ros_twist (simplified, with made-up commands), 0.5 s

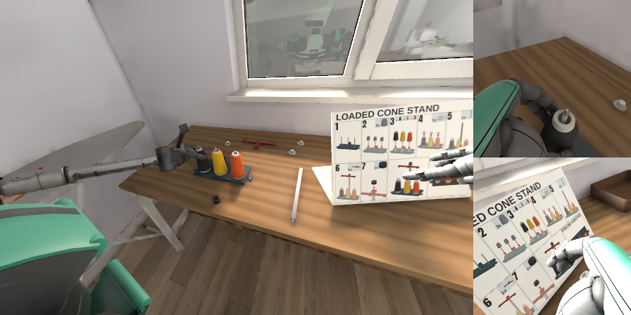R 543 -125 242, 40 55 -73, 81 -58 1, 72, tips 15 2 124, 24 88 126, 6 91 125, -10 40 66, -21 39 60. L 512 507 100, 69 -14 -71, -23 -97 -3, 41, tips 16 -18 125, 24 -74 126, 6 -74 126, -10 -43 56, -22 -42 51. Base. Head 33 28. Camera 164 49 484, 63 47 -61, 53 -84 -11

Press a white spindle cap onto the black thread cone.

right_twist: {linear: {x: -0.024, y: 0.014, z: 0.015}, angular: {x: -0.11, y: 0.05, z: 0.21}}
right_gripper: {position: 0.046}
right_thumb: {thumb_x: 0.000, thumb_y: 0.018, thumb_z: 0.000}
right_index: {index_x: 0.000, index_y: -0.015, index_z: 0.000}
right_middle: {middle_x: 0.000, middle_y: -0.020, middle_z: 0.000}
right_ring: {ring_x: 0.000, ring_y: 0.000, ring_z: 0.000}
right_little: {little_x: 0.000, little_y: 0.000, little_z: 0.000}
left_twist: {linear: {x: -0.041, y: -0.003, z: 0.053}, angular: {x: 0.01, y: 0.04, z: -0.13}}
left_gripper: {position: 0.058}
left_thumb: {thumb_x: -0.002, thumb_y: 0.016, thumb_z: 0.000}
left_index: {index_x: 0.000, index_y: -0.016, index_z: 0.000}
left_middle: {middle_x: 0.000, middle_y: -0.018, middle_z: 0.000}
left_ring: {ring_x: 0.000, ring_y: 0.005, ring_z: 0.015}
left_little: {little_x: 0.000, little_y: 0.003, little_z: 0.012}
cmd_vel: {linear: {x: 0.000, y: 0.000}, angular: {z: 0.000}}
head: {pan: 0.00, tilt: 0.00}
